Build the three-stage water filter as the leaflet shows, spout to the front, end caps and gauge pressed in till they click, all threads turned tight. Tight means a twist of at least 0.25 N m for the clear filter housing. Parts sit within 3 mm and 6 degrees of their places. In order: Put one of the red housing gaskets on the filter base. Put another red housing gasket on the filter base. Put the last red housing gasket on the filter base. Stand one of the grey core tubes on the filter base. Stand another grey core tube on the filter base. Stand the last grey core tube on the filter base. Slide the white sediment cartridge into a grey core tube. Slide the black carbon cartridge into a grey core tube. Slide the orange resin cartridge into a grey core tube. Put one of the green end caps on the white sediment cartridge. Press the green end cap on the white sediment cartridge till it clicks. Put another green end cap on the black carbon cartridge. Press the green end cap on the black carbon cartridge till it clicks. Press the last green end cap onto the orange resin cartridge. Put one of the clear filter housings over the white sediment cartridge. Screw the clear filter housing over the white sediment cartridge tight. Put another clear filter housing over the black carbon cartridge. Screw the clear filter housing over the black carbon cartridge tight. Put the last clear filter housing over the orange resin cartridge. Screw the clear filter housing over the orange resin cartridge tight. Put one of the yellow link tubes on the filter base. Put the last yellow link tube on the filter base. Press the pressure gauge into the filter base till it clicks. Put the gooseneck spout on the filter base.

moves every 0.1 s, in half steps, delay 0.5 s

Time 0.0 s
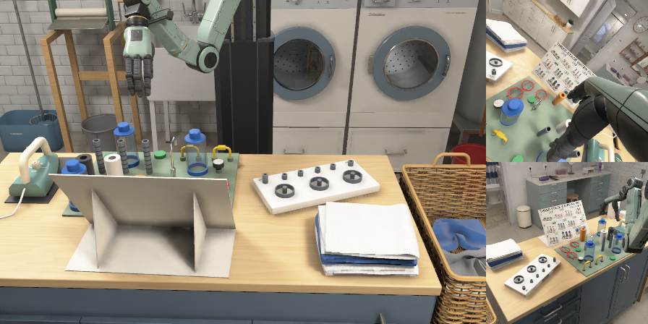C531 R423639601500600500504500400115t519487648i527625649m505626650r484626645e459643672

hold
Rm500498500
Ri497500500m500477498r500488501
Ri495500500m501448482r500451492
Ri493500499m502437455r502431465
Rm502456451r503443438
Rm502482466r504475447
Rm501496487
Rm500499493r500500492
Ri500501500m500500495
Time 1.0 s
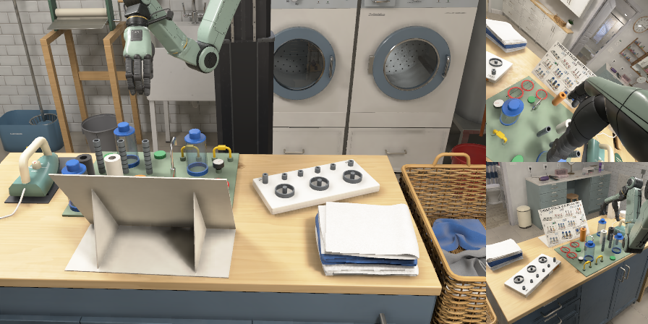C531 R423639601500600500504500400104t519487648i524625649m505596645r484605646e459643672

R500500500500506500500t500503501i500497500m500500496
R500500500500514500500t500507501i500493500
R502500501500522500500t500510501i500491500
R502500501500530500500t500510500i500491500
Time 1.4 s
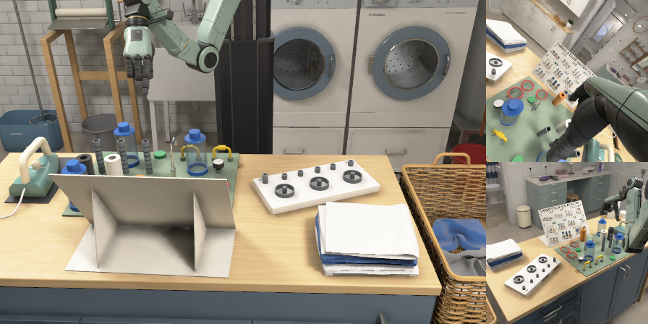C531 R423639601500600500504500400081t520487647i520621650m508553595r487548582e459643672

R511512487500526500500t500510500i500491500
R527536465t500510500i500490498
R542554447t500510500i500489492
R549562439499496502500t500510496i501490487
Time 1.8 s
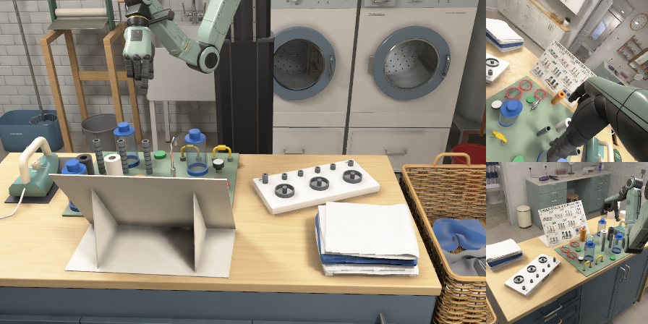C531 R422639601500600500499500400075t520490648i520616650m508553590r487548580e460644673

R552566438499492502500t500511488i502491484
R552566438500492500500t501510484i502492489
R552566438498492499500t502508485i502491495
R552564438497492501500t502508491i501491499
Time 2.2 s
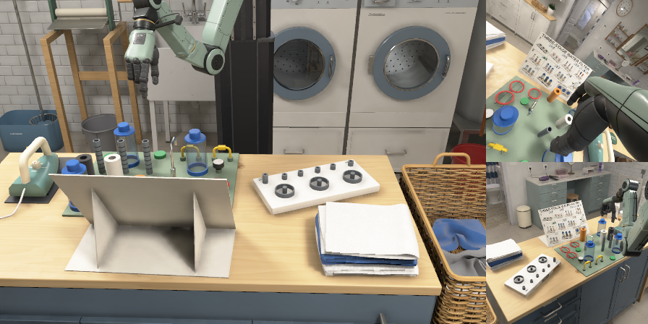C531 R425643598501600500483500401055t520504649i520604649m508553590r487548580e466646673

R552564438497492501500t501509496i501490500
R552566438497494501500t500509499i500495500
R550566437497494501500i501495500
R550566437498492499500t500506500
